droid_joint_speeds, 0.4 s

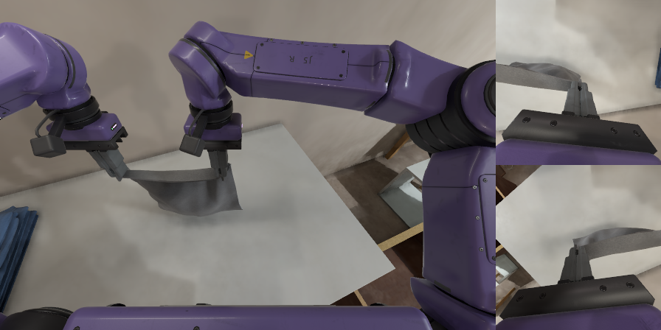R joints 123 10 86 91 93 113 -137, 369 59 1106, -13 0 -99, 0 100 0, 4. L joints 156 66 49 118 -8 -129 93, 368 284 1106, -12 0 -99, 0 100 0, 5. Torso joints 716. Base. Head 0 52. Camera 125 0 1426, 62 0 -78, 0 -100 0

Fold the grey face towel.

[-0.29, 0.03, -0.02, 0.16, 0.11, -0.13, 0.14, 0.99, -0.15, 0.08, -0.17, 0.16, 0.00, 0.02, 0.03, 0.93, 0.000, 0.000, 0.000, 0.000, 0.00, 0.00]
